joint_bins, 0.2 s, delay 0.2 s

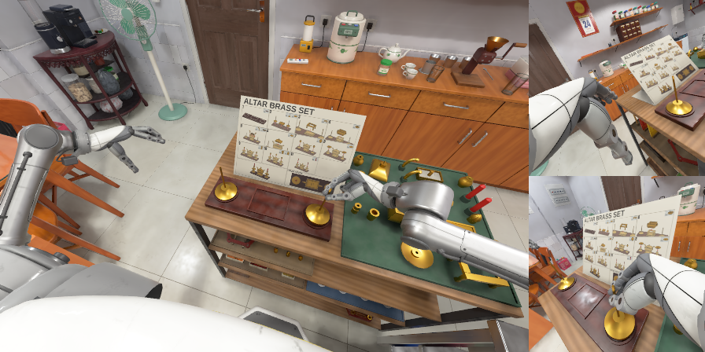R joints 40 60 -67 126 41 -25 82, 515 -54 139, -25 70 -67, 94 34 0, 0, tips 17 42 133, 25 55 135, 7 56 135, -11 47 60. L joints -13 48 35 114 93 -69 -20, 466 524 177, 25 -38 -89, -88 30 -38, 104, tips 9 10 133, 25 -112 135, 6 -113 135, -11 -113 131. Torso joints 797. Base. Camera 127 24 651, 60 19 -78, 30 -95 0

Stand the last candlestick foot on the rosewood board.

126 126 129 128 125 126 129 0 128 128 128 128 128 128 128 128 128 128 128 128 128 128 128 128 128 128 128 255 128 128 128 128 128 128 128 128 128 128 128 128 128 128 128 128
